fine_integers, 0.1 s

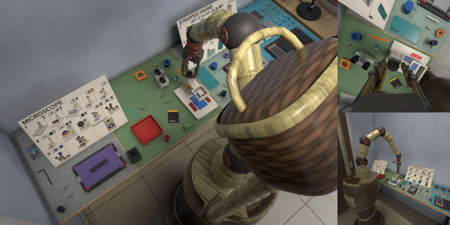R 492 -285 973, 0 0 -100, -96 -28 0, 45. Base. Camera 42 404 2092, 29 -35 -89, -73 -68 3
49212,-28537,97344,-25128,18826,60,4531,0,0,0

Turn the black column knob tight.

49237,-28551,97377,-29051,11791,-23,4534,10,22,1
